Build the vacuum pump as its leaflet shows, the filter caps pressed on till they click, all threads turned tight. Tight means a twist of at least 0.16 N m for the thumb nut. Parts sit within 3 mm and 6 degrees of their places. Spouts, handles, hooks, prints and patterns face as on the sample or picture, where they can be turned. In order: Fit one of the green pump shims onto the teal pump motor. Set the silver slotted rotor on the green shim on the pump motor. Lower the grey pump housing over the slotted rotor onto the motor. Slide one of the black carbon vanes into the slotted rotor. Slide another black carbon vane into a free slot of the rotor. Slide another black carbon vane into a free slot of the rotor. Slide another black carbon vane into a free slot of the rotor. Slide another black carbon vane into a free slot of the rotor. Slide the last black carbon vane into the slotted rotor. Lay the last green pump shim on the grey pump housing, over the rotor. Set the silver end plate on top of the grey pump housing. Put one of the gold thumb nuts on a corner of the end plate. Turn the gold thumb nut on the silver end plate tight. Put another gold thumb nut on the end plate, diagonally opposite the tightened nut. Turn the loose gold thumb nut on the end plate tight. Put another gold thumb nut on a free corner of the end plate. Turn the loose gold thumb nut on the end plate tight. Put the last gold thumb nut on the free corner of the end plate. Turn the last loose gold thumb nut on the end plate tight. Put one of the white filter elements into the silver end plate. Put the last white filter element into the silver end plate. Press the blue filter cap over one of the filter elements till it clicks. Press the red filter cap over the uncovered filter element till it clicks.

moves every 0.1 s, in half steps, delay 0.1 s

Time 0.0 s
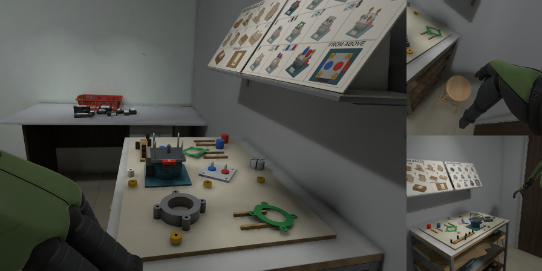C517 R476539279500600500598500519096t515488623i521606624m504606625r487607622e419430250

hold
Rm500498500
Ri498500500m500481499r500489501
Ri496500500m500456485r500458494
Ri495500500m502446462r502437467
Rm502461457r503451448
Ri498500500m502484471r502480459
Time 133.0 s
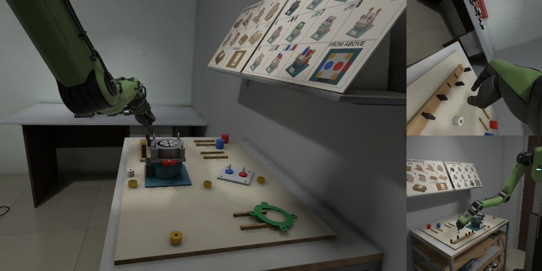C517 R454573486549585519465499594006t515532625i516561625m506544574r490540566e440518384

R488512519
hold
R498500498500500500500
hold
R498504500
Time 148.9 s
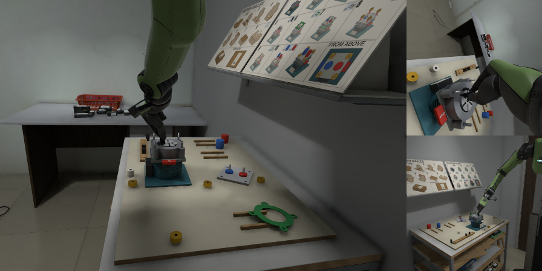C517 R474555424534587536435494576000t516538625i517553626m507544565r490542557e490468334

R502510502t503508497
R504508502502500498500
R504508504502500496500
R504508504
R502508502502500498500
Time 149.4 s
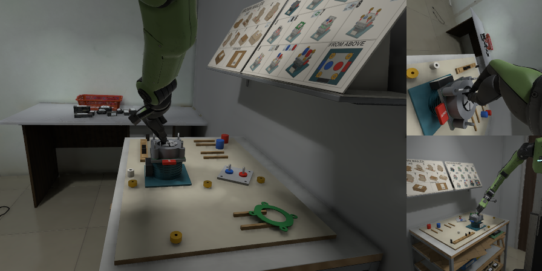C517 R475557424537584539435493576000t517538624i518552626m507544565r490542557e487472332

R500506502
hold
hold
Rt501506499i500493498
Rt500502499i500497499
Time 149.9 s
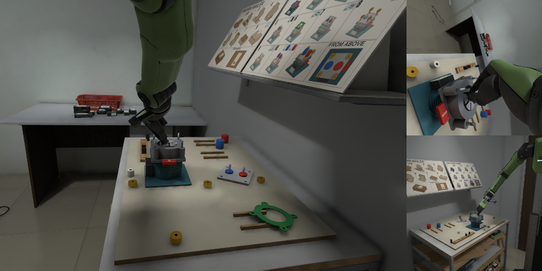C517 R475558425537584539435493576000t517538625i517552626m507544565r490542557e486473332

R500500500t500499500i500501500
Rt500499500i500503500
Rt501499499i500505500
Rt501497499i500507500
Rt500495499i498515500m500499504r500499504
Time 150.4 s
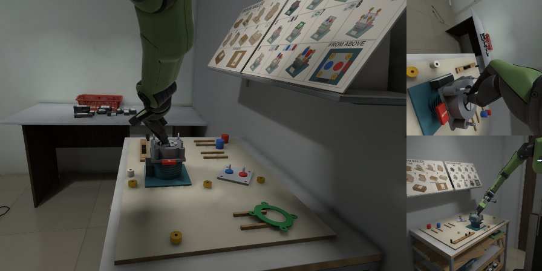C517 R475558425537584539435493576000t517534624i517554626m507544565r490542557e486473332

Rt499497500i499510499m500500506r500499505
Rt499500500i499504499m500499506r500499506
Ri499499500m500500505r500499505
Rt499501500
hold
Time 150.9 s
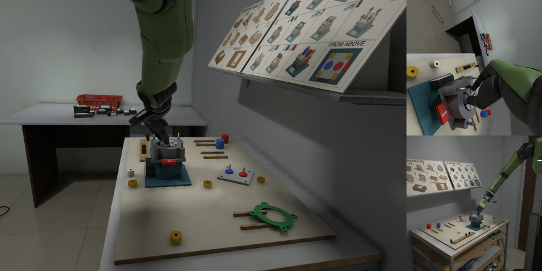C517 R475558425537584539435493576006t516532624i515562626m507544573r490540565e486473332

Ri500499500m499500501
hold
Rm500500501
R500498500
R500484502496498500500
R502468504492500501500
R505466523494512503500
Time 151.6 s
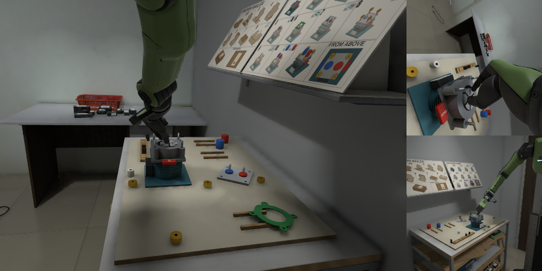C517 R475555425537585538435495575006t515532624i516561626m506544574r490540566e490469334

R509474543500526504500
R513488548504534504500
R513502542504534504500
R507502527502528504500
R498496514500520504500
